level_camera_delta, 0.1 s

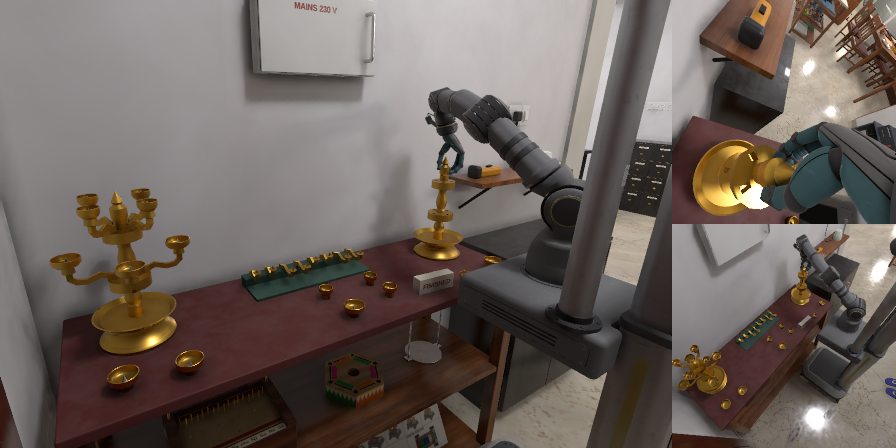R 358 228 1257, -32 95 0, 94 32 4, 27, tips 12 19 105, 21 59 105, 5 58 105. Base. Camera 523, 0 32 95, 100 -1 0

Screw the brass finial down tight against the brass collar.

R498500500499564501485t504519495i498489498m500491497 B500500500
